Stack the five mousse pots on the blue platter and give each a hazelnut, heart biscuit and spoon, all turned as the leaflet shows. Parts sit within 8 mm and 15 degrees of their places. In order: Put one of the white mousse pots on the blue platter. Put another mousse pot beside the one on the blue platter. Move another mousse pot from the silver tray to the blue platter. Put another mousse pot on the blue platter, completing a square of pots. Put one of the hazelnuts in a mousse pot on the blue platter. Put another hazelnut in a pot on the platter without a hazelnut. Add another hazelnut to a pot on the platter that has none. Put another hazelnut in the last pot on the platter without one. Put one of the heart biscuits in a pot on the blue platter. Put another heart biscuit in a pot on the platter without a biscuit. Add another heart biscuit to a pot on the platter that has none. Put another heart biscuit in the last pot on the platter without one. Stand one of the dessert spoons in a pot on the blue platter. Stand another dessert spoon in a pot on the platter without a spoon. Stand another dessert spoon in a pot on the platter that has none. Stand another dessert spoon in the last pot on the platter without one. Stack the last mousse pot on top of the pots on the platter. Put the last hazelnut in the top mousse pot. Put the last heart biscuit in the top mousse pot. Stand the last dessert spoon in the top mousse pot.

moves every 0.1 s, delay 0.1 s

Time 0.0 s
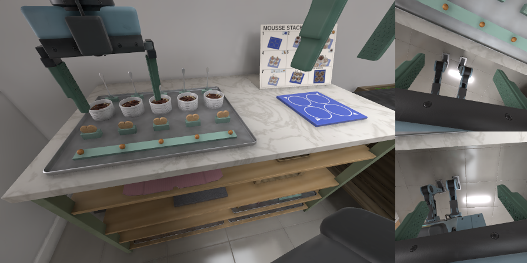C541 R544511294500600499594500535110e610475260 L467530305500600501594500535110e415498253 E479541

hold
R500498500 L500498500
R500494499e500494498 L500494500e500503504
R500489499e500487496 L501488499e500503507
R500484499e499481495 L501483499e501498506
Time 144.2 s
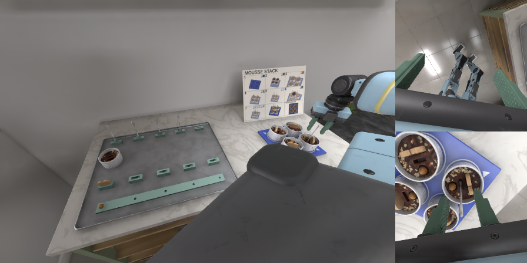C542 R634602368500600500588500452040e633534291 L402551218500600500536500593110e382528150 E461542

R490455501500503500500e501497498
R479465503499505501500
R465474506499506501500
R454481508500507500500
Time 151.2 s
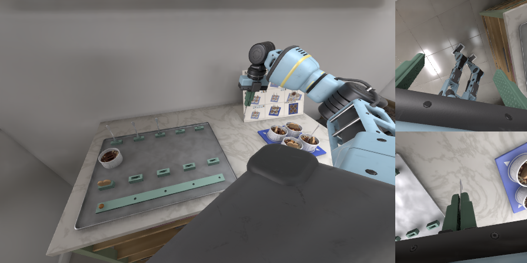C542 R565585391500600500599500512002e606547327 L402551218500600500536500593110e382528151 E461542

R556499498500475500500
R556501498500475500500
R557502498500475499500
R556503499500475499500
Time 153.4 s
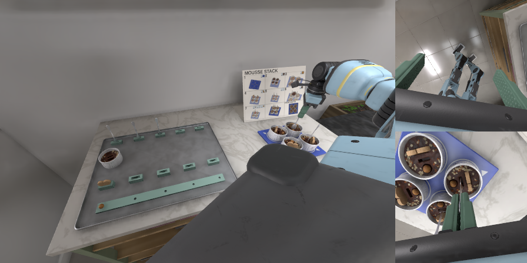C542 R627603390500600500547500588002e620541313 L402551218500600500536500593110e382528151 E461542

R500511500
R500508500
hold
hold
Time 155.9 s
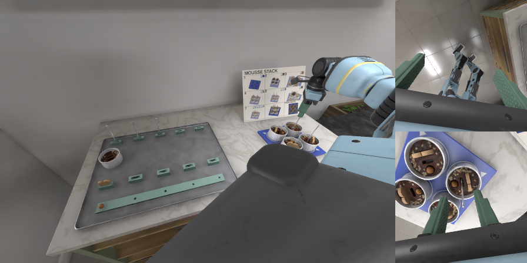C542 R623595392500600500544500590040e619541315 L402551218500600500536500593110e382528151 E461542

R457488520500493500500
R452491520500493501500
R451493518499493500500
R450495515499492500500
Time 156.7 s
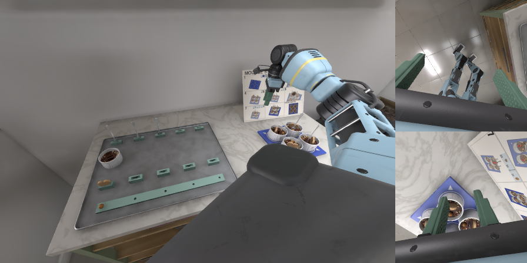C542 R580589405500600500523500597040e599550332 L402551218500600500536500593110e382528151 E461542

R447499503500492500500e478500512
R447499499500493500500e478503511
R448500496500493501500e479505510
R448501494500493501500e479505509
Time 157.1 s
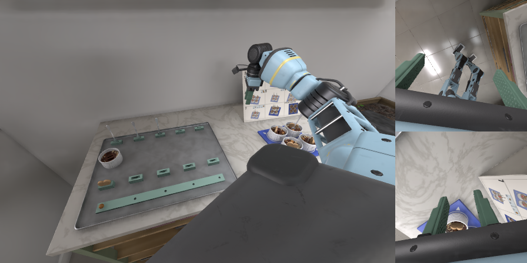C542 R557589405500600500511500599040e589551337 L402551218500600500536500593110e382528151 E461542

R448501492500492500500e479504508
R448501488500492500500
R449502485500493500500
R450502483500493500500
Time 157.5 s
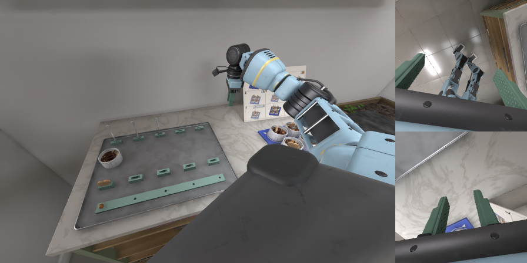C542 R534589400500600500500500600040e580552340 L402551217500600500536500593110e382528151 E461542

R451502481500492500500
R452502478500492501500
R454502476500493501500
R458502476499493500500
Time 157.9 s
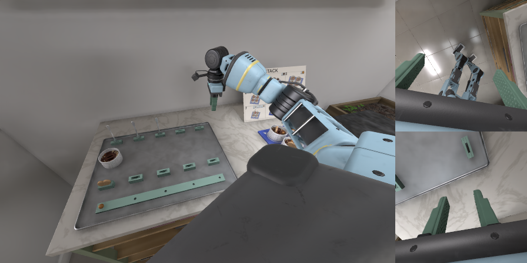C542 R514590390500600501489499599040e571555342 L402551218500600500536500593110e382528151 E461542

R462502478499494500500
R471502482500496500500
R481501487e491499501
R490501493
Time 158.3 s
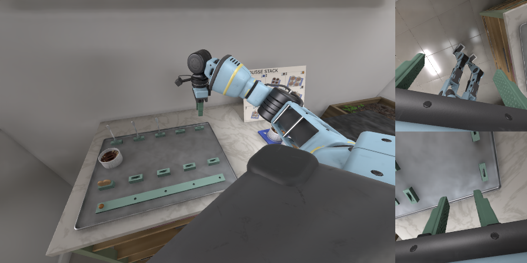C542 R501591382500600500482500598040e564557343 L402551218500600500536500593110e382528151 E461542

hold
hold
hold
hold
B506505503
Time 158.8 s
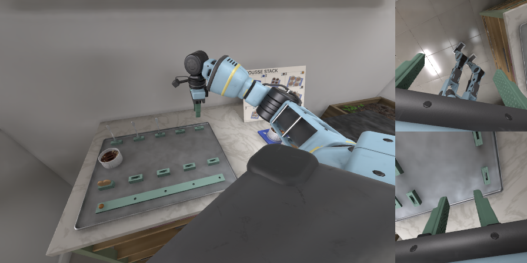C542 R500591382500600500482500598040e564556343 L402551218500600500536500593110e382528151 E461542

B515512508
B525520513
B533526518
B538530520
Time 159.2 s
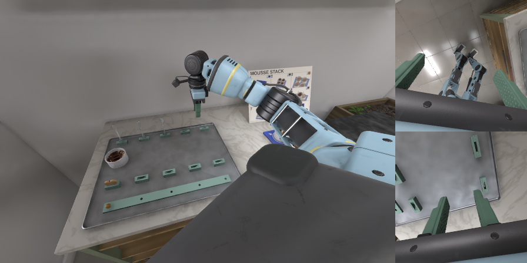C542 R499591382500600500482500598040e559557344 L402551218500600500536500593110e379528150 E460542

B539531520
B535528518
B528523515
B519515511
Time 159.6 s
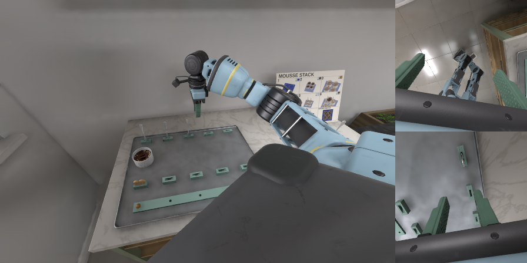C542 R500591382500600500482500598040e562556343 L402551218500600500536500593110e381528150 E461542

B509507505
hold
hold
hold
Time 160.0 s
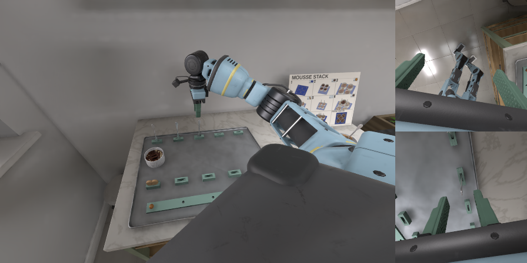C542 R500591382500600500482500598040e564556343 L402551218500600500536500593110e382528151 E461542

hold
hold
hold
hold
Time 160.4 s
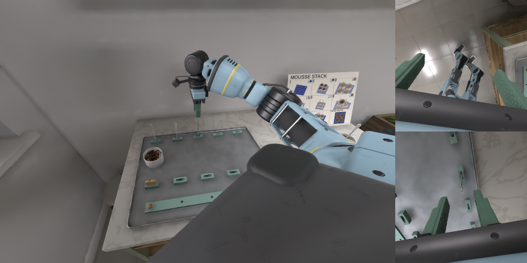C542 R500591382500600500482500598040e564556343 L402551218500600500536500593110e382528150 E461542

hold
hold
R500506500
R501513500
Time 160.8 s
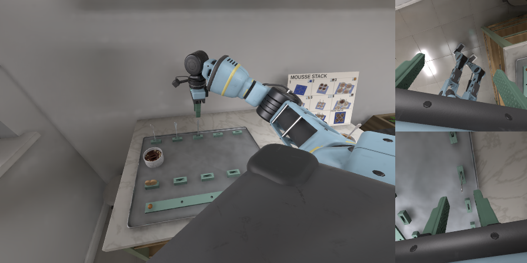C542 R500591382500600500482500598040e564557343 L402551218500600500536500593110e382528151 E461542

R501515500500501500500
R501513500
R501508500
hold
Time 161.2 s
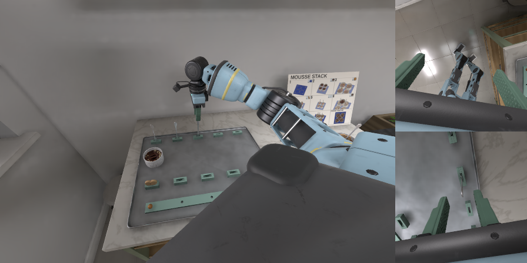C542 R500597381500600500483500599040e565559342 L402551218500600500536500593110e382528150 E461542

hold
R502510501
R503521502500500500482
R503528501
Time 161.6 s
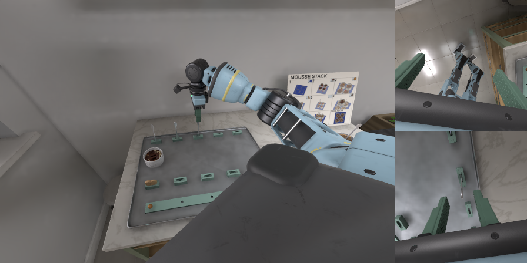C542 R501600382500600500483500599040e566561342 L402551218500600500536500593110e382528151 E461542

R501528501
R500522500
R499513500
R499506500
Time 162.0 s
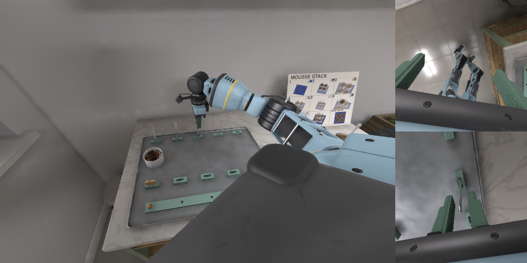C542 R501610382500600500483500599022e566565341 L402551218500600500536500593110e382528150 E461542

hold
hold
R501499500500500500478
hold
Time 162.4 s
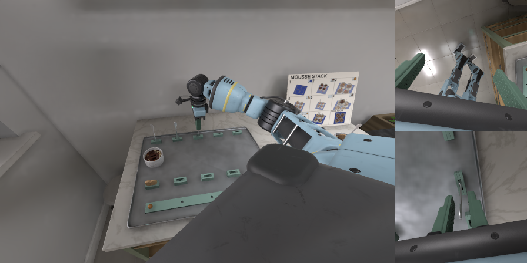C542 R501612382500600500483500599021e566565341 L402551218500600500536500593110e382528151 E461542

R500500500
hold
hold
hold
R500477500
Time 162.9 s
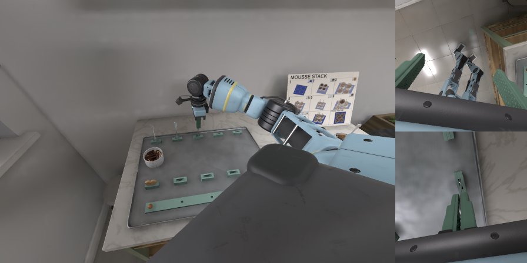C542 R501611382500600500483500599002e566565341 L402551218500600500536500593110e382528151 E461542

R501456500500501500500
R511455504500503500500
R525469508499504500500
R538478514499506500500e524486498
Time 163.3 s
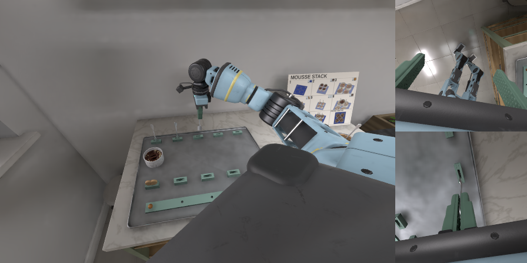C542 R506595384500600500487500599002e569559342 L402551218500600500536500593110e382528151 E461542

R548484516500507500500
R553488515500507500500
R554490514500507500500
R554491512500507500500
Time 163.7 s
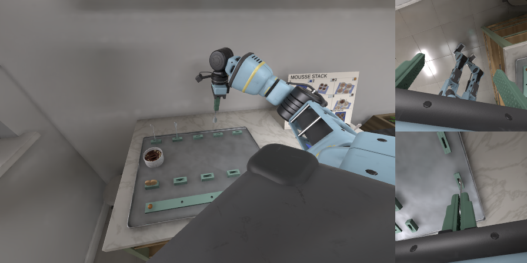C542 R528589391500600500497500600002e582554339 L402551218500600500536500593110e382528151 E461542

R554493510500506499500
R556494508500507499500
R556495505500507500500
R556496502500507500500
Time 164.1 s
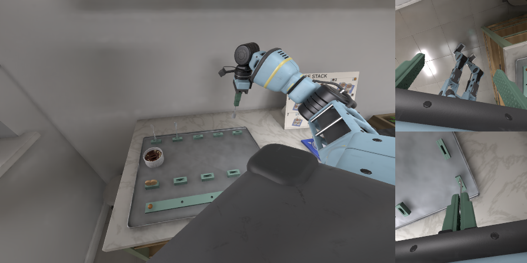C542 R552586394500600500508500600002e596551333 L402551218500600500536500593110e382528150 E461542

R556496500500507500500
R556497497501507499500
R556498494500507499500
R555498491500507500500
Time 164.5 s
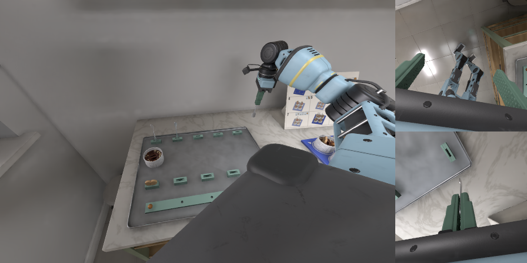C542 R577585393500600500518500598002e609547325 L402551218500600500536500593110e382528150 E461542

R554499488500507500500
R554500485500506500500
R553500483500506500500
R552500480500507500500e522484470
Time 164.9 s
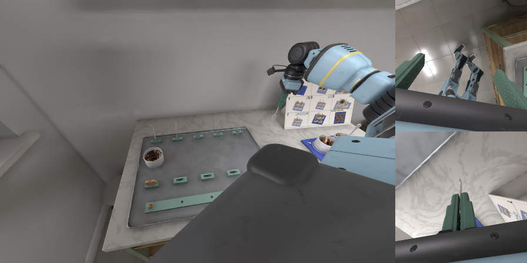C542 R601585387500600500528500596002e621538313 L402551218500600500536500593110e382528150 E461542

R551501477500507500500e520486470
R550503474500507500500e519486467
R549503472500507499500
R547504470500507499500
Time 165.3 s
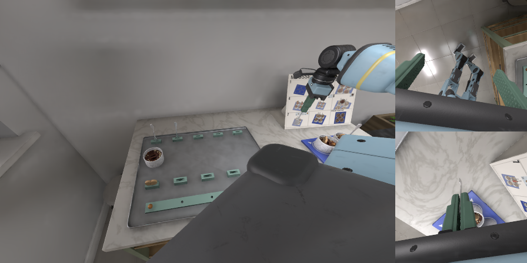C542 R623586376500600500538500592002e629532299 L402551218500600500536500593110e382528151 E461542

R546505468500507500500
R545506466500507500500
R543507464500507500500
R541509462500507500500
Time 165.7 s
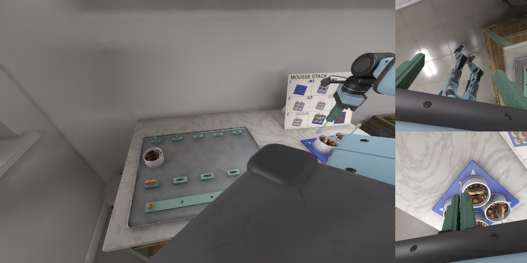C542 R642589361500600500548500588002e634528284 L402551218500600500536500593110e382528150 E461542

R539511462500507500500
R535514464500506500500
R531516467500505500500
R522517476499503499500
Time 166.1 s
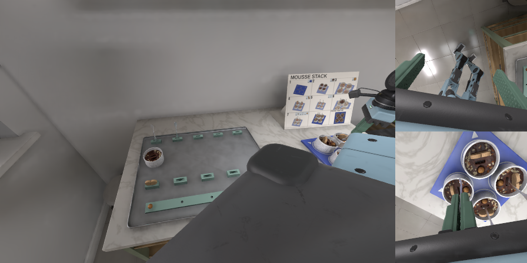C542 R658595346500600500556500583002e637527272 L402551218500600500536500593110e382528151 E461542

R512516486
R505510494
R501503499500500500500
R500500500
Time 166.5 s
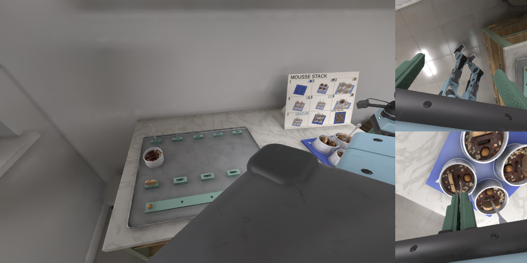C542 R661600342500600500557500582002e637529270 L402551218500600500536500593110e382528150 E461542

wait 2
R498500500
R496500499501500500500
R498501499
R499502500
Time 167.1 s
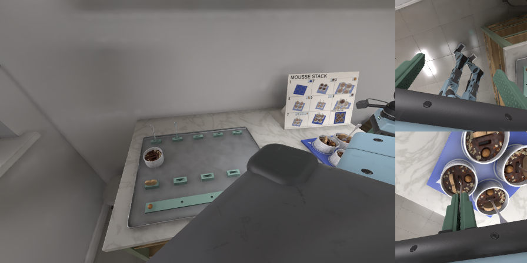C542 R660600341500600500557500582002e637528269 L402551218500600500536500593110e382528150 E461542

R500504501
R500507501
R500510500
R500511499
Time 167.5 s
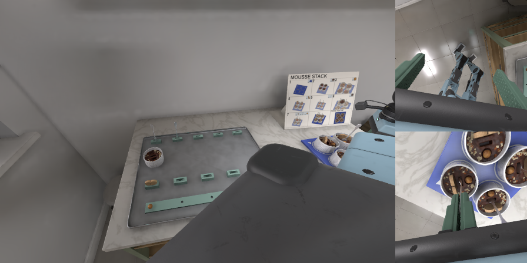C542 R660602342500600500557500582002e637530269 L402551218500600500536500593110e382528151 E461542

R500509500
R500507500
R500504500
hold
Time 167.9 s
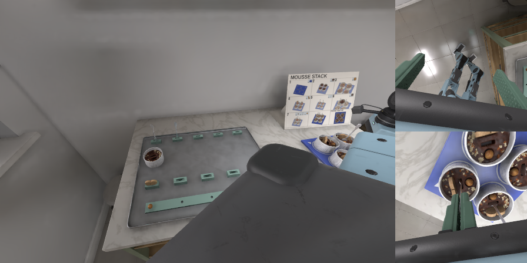C542 R660606341500600500557500582002e637531270 L402551218500600500536500593110e382528151 E461542

hold
R500500500500500500510
R500500500500500500506
hold
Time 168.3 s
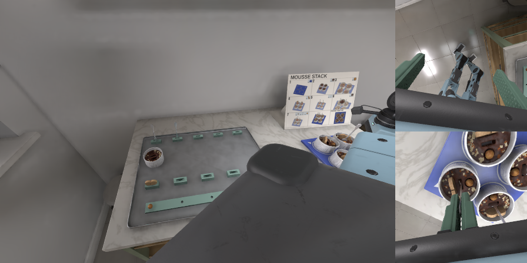C542 R660606342500600500557500582006e637531270 L402551218500600500536500593110e382528151 E461542

hold
R500500500500500500534
hold
hold
